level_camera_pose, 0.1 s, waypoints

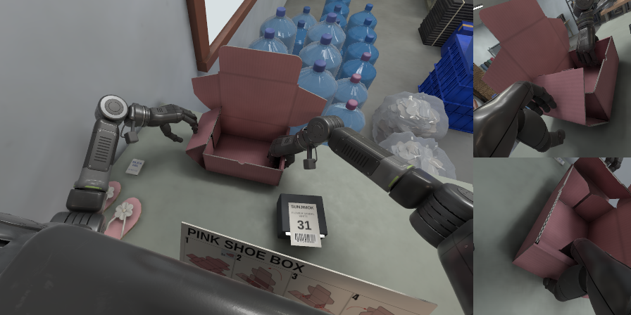R 149 646 398, 12 99 -2, -93 12 34, 4, tips 16 37 123, 20 55 123, 5 58 123, -12 59 121, -27 64 109. L -161 558 462, 35 93 6, -83 34 -45, 40, tips 15 -19 124, 21 -74 125, 4 -75 125, -13 -75 122, -27 -77 110. Base. Head 17 56. Camera 667, 0 83 55, 100 0 0
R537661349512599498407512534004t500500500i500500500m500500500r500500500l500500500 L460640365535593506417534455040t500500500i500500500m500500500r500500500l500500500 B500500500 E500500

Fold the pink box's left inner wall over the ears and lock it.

R537663349513599495407514535000t505528487i500485493m500496499r500496499 L461640365537592506415537462040i500499501l499500500 B500501500 E501497
